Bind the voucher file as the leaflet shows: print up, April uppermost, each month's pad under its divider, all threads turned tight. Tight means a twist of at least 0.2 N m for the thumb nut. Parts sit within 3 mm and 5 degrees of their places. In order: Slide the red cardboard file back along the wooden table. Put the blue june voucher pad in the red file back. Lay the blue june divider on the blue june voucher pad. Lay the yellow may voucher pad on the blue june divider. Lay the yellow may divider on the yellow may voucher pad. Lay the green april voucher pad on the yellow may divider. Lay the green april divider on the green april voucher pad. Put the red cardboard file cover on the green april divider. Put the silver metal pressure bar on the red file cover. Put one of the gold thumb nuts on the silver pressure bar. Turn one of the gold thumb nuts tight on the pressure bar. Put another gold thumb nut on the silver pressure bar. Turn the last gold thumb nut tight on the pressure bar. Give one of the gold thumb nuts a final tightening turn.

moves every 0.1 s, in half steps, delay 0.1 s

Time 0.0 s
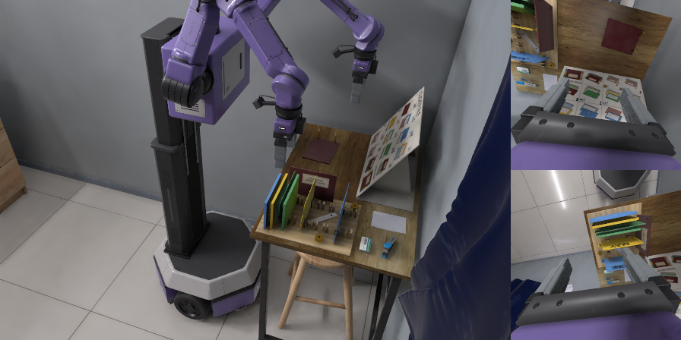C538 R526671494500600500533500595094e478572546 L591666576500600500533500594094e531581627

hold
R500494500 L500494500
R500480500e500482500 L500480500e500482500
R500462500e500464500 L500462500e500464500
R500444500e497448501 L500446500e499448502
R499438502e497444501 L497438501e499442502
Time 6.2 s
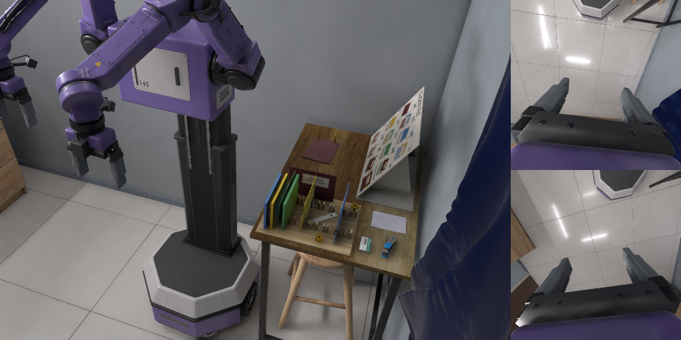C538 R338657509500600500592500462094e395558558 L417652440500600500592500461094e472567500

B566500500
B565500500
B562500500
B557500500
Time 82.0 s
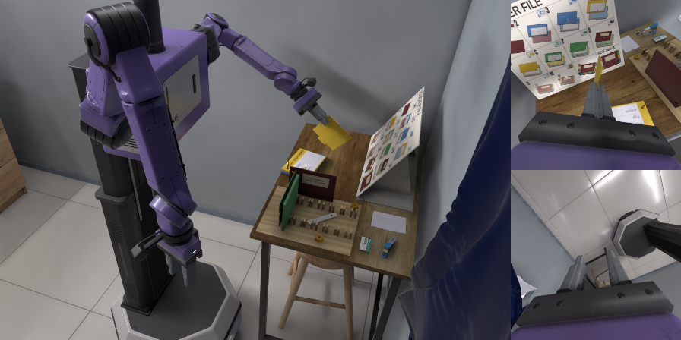C538 R465698411500600500423500564040e445563431 L571698584570557457433533434001e464637649

L428562496539534430500
L426564486542530429500
L424564478543524428500
L422562468543518428500e404598415
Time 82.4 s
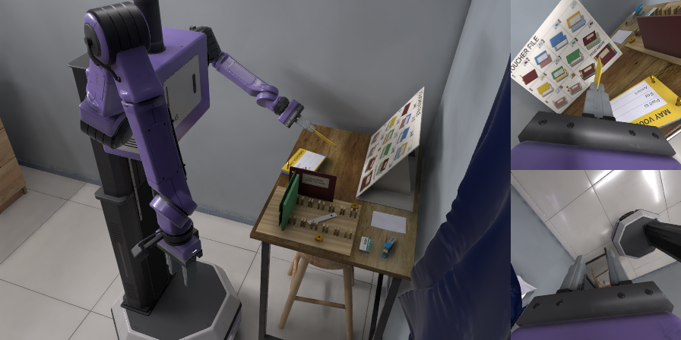C538 R465697411500600500423500564040e445563431 L559709586580535452445574462001e447651644

L423558461542512429500e430574427
L428554460540508433500e465552450
L441552466534504441500e494538469
L452552475528502451500e512532481
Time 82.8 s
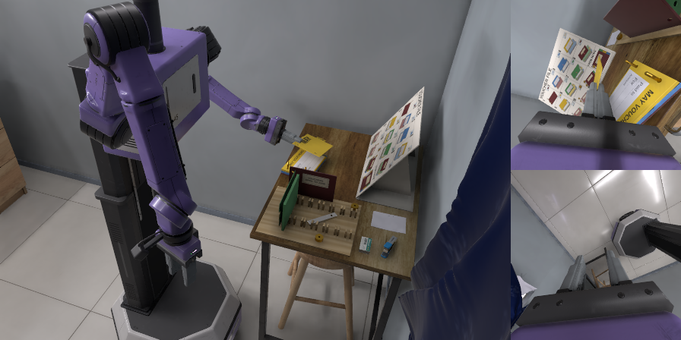C538 R464697411500600500423500564040e445563431 L547719581585513450477596486001e435664632

L467548485520500467500e523524492
L482542491e528518499
L493530496e523510503
hold
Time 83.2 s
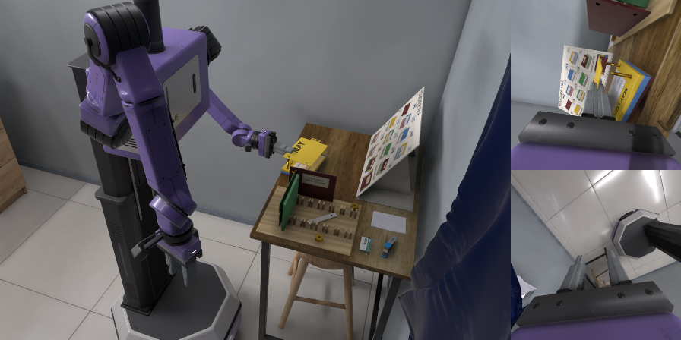C538 R464698411500600500423500564040e445563431 L540727578587500450499600499001e437669629

hold
hold
hold
hold
hold
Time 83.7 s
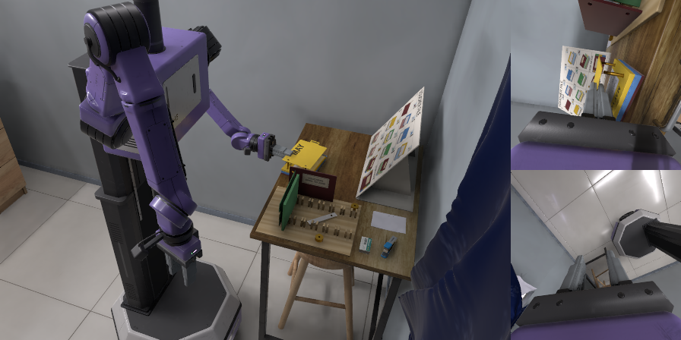C538 R465698411500600500423500564040e445563431 L540729577587500450500600500001e439669630

L498500499501500498500
L497502501e507498504
L497506501e511498506
L499508502e516498508
L500512500e517502507
L500512500e518502505
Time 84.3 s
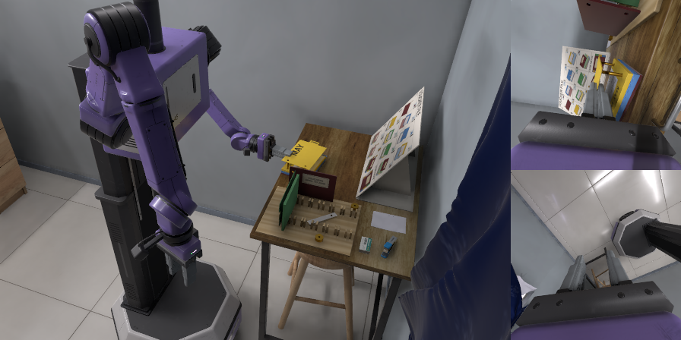C538 R464698411500600500423500564040e445563431 L540730578587500450500600500001e440669631

L500512500e516502504
L500514500e516502504
L500514500e516504504
L500514500e518504505
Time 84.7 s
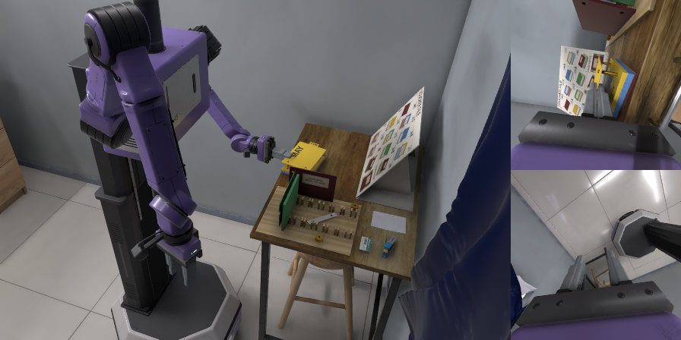C538 R464698411500600500423500564040e445563431 L540732578587500450500600500001e443669631

L500514500e516502504
L500514500e519502503
L500512500
hold
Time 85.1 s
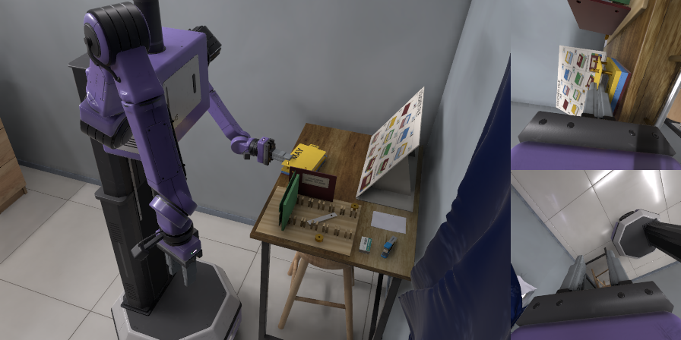C538 R465698411500600500423500564040e445563431 L540734578587500450500600500001e445670632

hold
hold
hold
L500500500500500500510
L500500500500500500509
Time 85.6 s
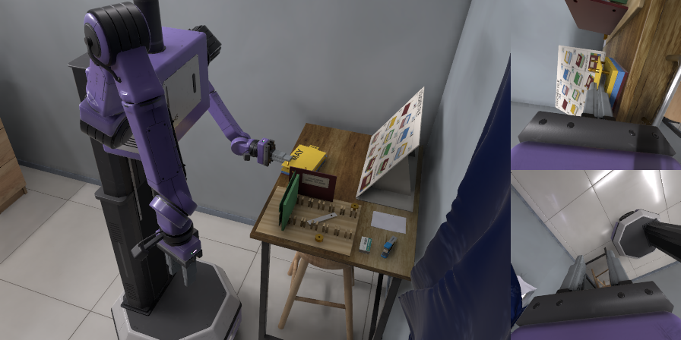C538 R464698411500600500423500564040e445563431 L540735578587500450500600500001e446670632

hold
hold
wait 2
L496498507
L490498519e511484517
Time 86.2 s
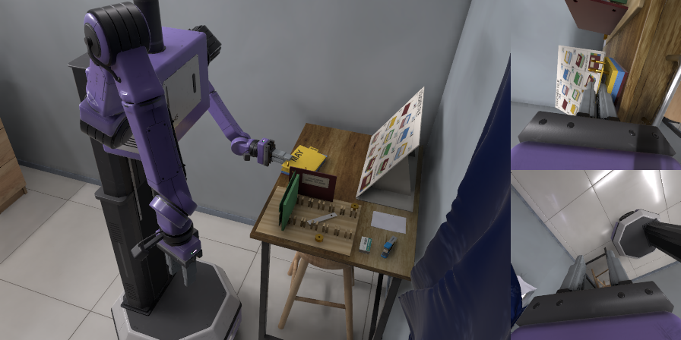C538 R464698411500600500423500564040e445563431 L540735578587500450500600500009e446670632

L480498534e512474524
L468496548
L463486548
L467468537
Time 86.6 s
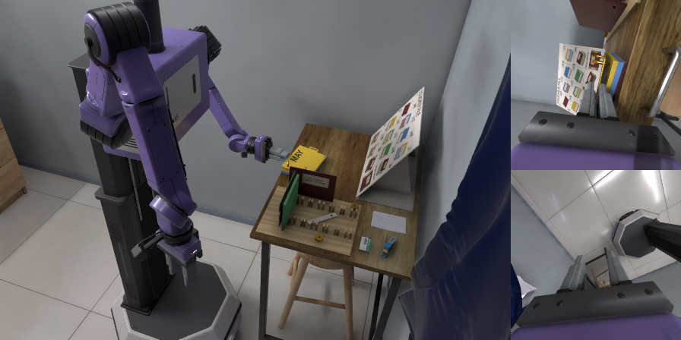C538 R465698411500600500423500564040e445563431 L537735582587500450500600500009e448667635

L477456522
L485456510
L491468504
hold
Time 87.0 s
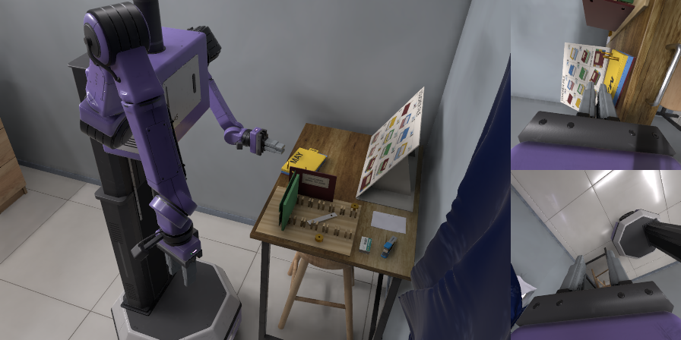C538 R464698411500600500423500564040e445563431 L533729587587500450500600500009e445660639

L499492502
hold
hold
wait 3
L500494491504510502514
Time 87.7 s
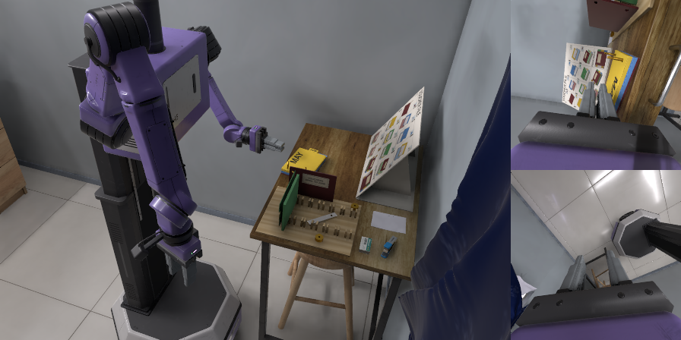C538 R465698411500600500423500564040e445563431 L532727587587500450500600500009e444658640

L501488480511520506500
L504480463517536511500
L506474451524548515500
L506466438529560518500
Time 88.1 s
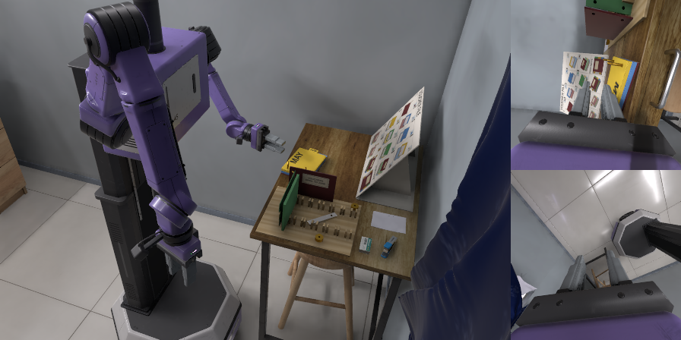C538 R464698411500600500423500564040e445563431 L533725584580506440497600506023e448654643

L503462429534568520500
L502460420535576523500
L498458413533580522500
L498460410529582518500
